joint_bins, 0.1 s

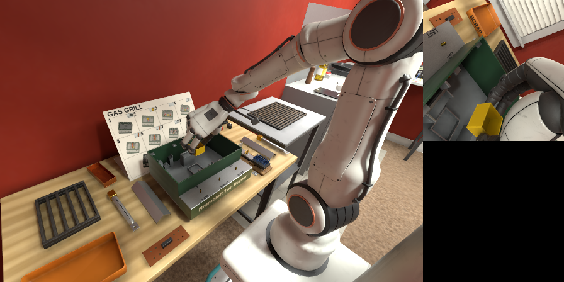R joints 20 0 126 -109 -70 51, 514 1 947, 41 0 -91, -1 100 0, 42, tips 21 34 177, 33 97 178, 8 98 178, -14 60 80, -31 59 72. Torso joints 459. Base. Camera 37 399 1401, 58 -58 -57, -67 -74 7

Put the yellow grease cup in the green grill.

128 133 131 130 133 119 51 128 128 128 128 128 128 128 128 128 128 128 128 128 128 128 128 128 128 128
